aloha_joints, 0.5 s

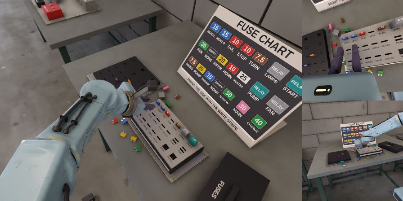R joints -64 18 -11 101 -71 53 -98, 470 375 94, 77 -3 -63, -7 -100 -5, 23. Torso joints 311. Base. Camera 253 67 585, 37 51 -78, 82 -57 2
[-1.124, 0.308, -0.197, 1.754, -1.239, 0.928, -1.717, 0.32, 0.311, 0.000, 0.000, 0.000]

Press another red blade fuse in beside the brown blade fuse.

[-0.962, 0.402, 0.004, 1.426, -0.616, 1.437, -2.270, 0.32, 0.311, 0.000, 0.000, 0.000]
